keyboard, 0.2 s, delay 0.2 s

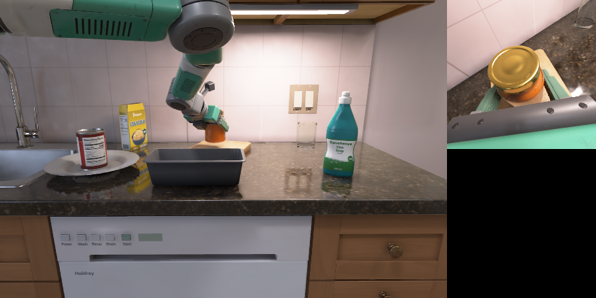R -27 158 933, 39 54 75, 88 0 -47, 70. Camera 256, 0 25 97, 100 0 0

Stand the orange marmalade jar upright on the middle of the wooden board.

> d1 x10
